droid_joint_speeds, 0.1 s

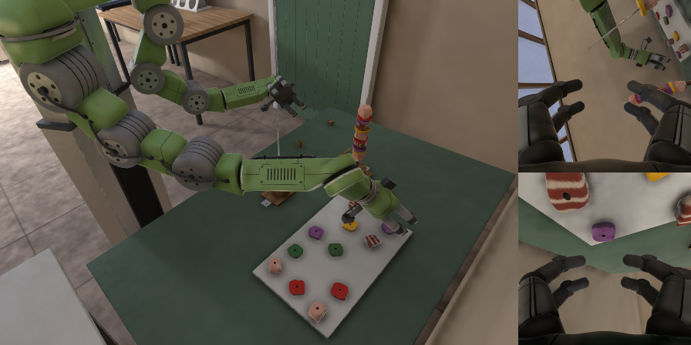R joints -2 33 27 38 44 -70 -106, 792 -80 67, 59 38 -71, -54 84 0, 47, tips 18 -32 131, 18 32 131, -18 31 130, -18 -31 131. L joints 37 -32 69 53 151 -126 -77, 464 188 214, 41 -87 28, 62 4 -79, 60, tips 18 38 139, 18 -38 138, -18 -38 138, -18 38 139. Torso joints 589. Base. Camera 649 -671 670, -26 72 -65, 96 28 -7

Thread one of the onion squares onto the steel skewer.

[0.02, 0.11, -0.25, -0.11, 0.06, 0.25, -0.27, 0.63, 0.000, 0.000, 0.000, 0.000, 0.000, 0.000, 0.000, 0.000, 0.000, 0.000, 0.000, 0.000, 0.00, 0.01, 0.00, 0.00, 0.00, 0.00, 0.00, 0.52, 0.000, 0.000, 0.000, 0.000, 0.000, 0.000, 0.000, 0.000, 0.000, 0.000, 0.000, 0.000, 0.000, 0.000, 0.000, 0.00]
